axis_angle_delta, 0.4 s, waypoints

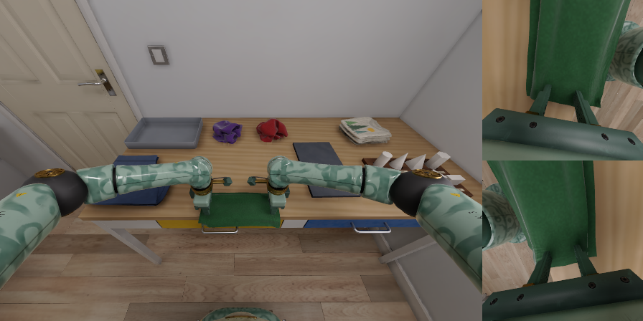R 469 -119 16, 1 0 -100, 100 1 1, 44. L 467 127 15, 0 0 -100, -100 1 0, 44. Base. Head 0 46. Camera 146 0 598, 70 0 -72, 0 -100 0

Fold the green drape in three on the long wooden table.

right position: -0.2 -0.1 0.1; rotation: 0.03 -1.00 -0.07 0.2; gripper: 4.4
left position: -0.2 0.0 0.1; rotation: -0.44 -0.84 0.32 0.1
base: 0.0 0.0 0.0
